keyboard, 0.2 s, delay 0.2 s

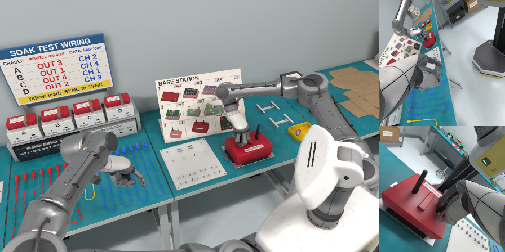R 210 917 982, -2 100 -1, 47 0 -88, 17, tips 16 34 135, 26 67 136, 7 67 135, -10 43 72. L -225 767 598, -12 99 -8, -80 -14 -59, 0, tips 27 -85 102, 31 -119 131, 6 -44 70, -11 -41 63. Base. Camera 998, -1 65 76, 100 1 0

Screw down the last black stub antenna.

R> d1 r1 s1 q7 x1
